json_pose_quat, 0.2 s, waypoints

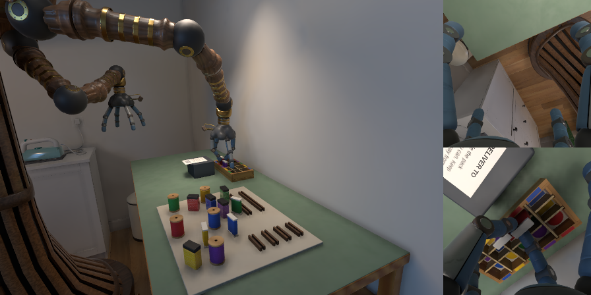R 739 -329 77, -1 11 -99, 92 -39 -5, 10, tips 0 -13 179, 123 0 173, 0 16 179, -124 0 173. L 447 139 253, 0 0 -100, 0 -100 0, 195, tips 0 110 179, 110 0 179, 0 -110 179, -110 0 179. Base. Camera -55 -1157 409, 67 70 -24, 71 -70 -5
{"right": {"position": [0.739, -0.329, 0.077], "rotation": [0.048, -0.833, -0.551, -0.024], "gripper": 0.010, "thumb": [0.000, -0.013, 0.179], "index": [0.123, 0.000, 0.173], "middle": [0.000, 0.016, 0.179], "ring": [-0.124, 0.000, 0.173]}, "left": {"position": [0.447, 0.139, 0.253], "rotation": [0.001, -1.000, 0.000, 0.001], "gripper": 0.195, "thumb": [0.000, 0.110, 0.179], "index": [0.110, 0.000, 0.179], "middle": [0.000, -0.110, 0.179], "ring": [-0.110, 0.000, 0.179]}, "base": [0.000, 0.000, 0.000]}

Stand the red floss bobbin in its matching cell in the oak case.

{"right": {"position": [0.738, -0.327, 0.070], "rotation": [0.032, -0.833, -0.552, -0.026], "gripper": 0.000, "thumb": [0.000, -0.008, 0.177], "middle": [0.000, 0.009, 0.175]}, "left": {"position": [0.447, 0.139, 0.252], "rotation": [0.001, -1.000, 0.000, 0.000]}}
